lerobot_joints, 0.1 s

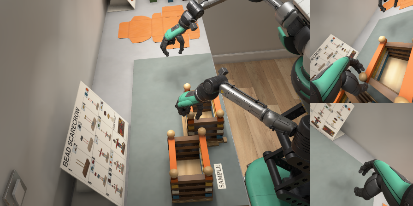R joints 134 65 -122 100 84 -57 37, 582 -313 1024, 0 1 -100, 100 0 0, 44, tips 15 17 124, 24 76 125, 7 77 126, -10 40 66, -21 39 60. L joints 118 48 -102 104 89 -55 25, 547 92 1013, -1 -1 -100, -82 57 1, 36, tips 15 -21 124, 24 -72 125, 6 -72 125, -10 -41 64, -22 -39 57. Torso joints 226. Base. Camera 624 979 1886, 4 -74 -67, -100 3 -10
{"right_j1.pos": 134.3, "right_j2.pos": 64.6, "right_j3.pos": -121.9, "right_j4.pos": 99.6, "right_j5.pos": 83.8, "right_j6.pos": -57.4, "right_j7.pos": 37.3, "right_grip.pos": 46, "right_thumb_x.pos": 14.7, "right_thumb_y.pos": 17.4, "right_thumb_z.pos": 124.0, "right_index_x.pos": 24.0, "right_index_y.pos": 76.3, "right_index_z.pos": 125.1, "right_middle_x.pos": 6.5, "right_middle_y.pos": 76.6, "right_middle_z.pos": 125.5, "right_ring_x.pos": -9.6, "right_ring_y.pos": 40.3, "right_ring_z.pos": 66.1, "right_little_x.pos": -21.3, "right_little_y.pos": 39.0, "right_little_z.pos": 59.8, "left_j1.pos": 117.6, "left_j2.pos": 47.6, "left_j3.pos": -102.5, "left_j4.pos": 104.2, "left_j5.pos": 88.8, "left_j6.pos": -54.5, "left_j7.pos": 25.4, "left_grip.pos": 38, "left_thumb_x.pos": 15.0, "left_thumb_y.pos": -20.9, "left_thumb_z.pos": 124.5, "left_index_x.pos": 24.1, "left_index_y.pos": -72.5, "left_index_z.pos": 125.4, "left_middle_x.pos": 6.5, "left_middle_y.pos": -72.4, "left_middle_z.pos": 125.4, "left_ring_x.pos": -9.8, "left_ring_y.pos": -40.7, "left_ring_z.pos": 64.2, "left_little_x.pos": -21.6, "left_little_y.pos": -38.9, "left_little_z.pos": 57.3, "t1.pos": 226.0, "forward.pos": 0.0, "left.pos": 0.0, "turn_left.pos": 0.0}

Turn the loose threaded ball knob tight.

{"right_j1.pos": 134.5, "right_j2.pos": 64.6, "right_j3.pos": -121.8, "right_j4.pos": 99.6, "right_j5.pos": 83.9, "right_j6.pos": -57.6, "right_j7.pos": 37.2, "right_grip.pos": 46, "right_thumb_x.pos": 15.0, "right_thumb_y.pos": 17.6, "right_thumb_z.pos": 123.9, "right_index_x.pos": 23.9, "right_index_y.pos": 76.1, "right_index_z.pos": 124.8, "right_middle_x.pos": 6.5, "right_middle_y.pos": 76.0, "right_middle_z.pos": 124.8, "right_ring_x.pos": -9.6, "right_ring_y.pos": 40.5, "right_ring_z.pos": 65.9, "right_little_x.pos": -21.1, "right_little_y.pos": 38.9, "right_little_z.pos": 59.3, "left_j1.pos": 122.1, "left_j2.pos": 42.5, "left_j3.pos": -106.1, "left_j4.pos": 108.2, "left_j5.pos": 74.0, "left_j6.pos": -65.5, "left_j7.pos": 63.9, "left_grip.pos": 38, "left_thumb_x.pos": 15.1, "left_thumb_y.pos": -21.2, "left_thumb_z.pos": 124.5, "left_index_x.pos": 24.1, "left_index_y.pos": -72.6, "left_index_z.pos": 125.4, "left_middle_x.pos": 6.4, "left_middle_y.pos": -72.8, "left_middle_z.pos": 125.4, "left_ring_x.pos": -9.9, "left_ring_y.pos": -40.6, "left_ring_z.pos": 65.9, "left_little_x.pos": -21.0, "left_little_y.pos": -39.0, "left_little_z.pos": 59.1, "t1.pos": 224.5, "forward.pos": -0.1, "left.pos": 0.0, "turn_left.pos": 0.0}
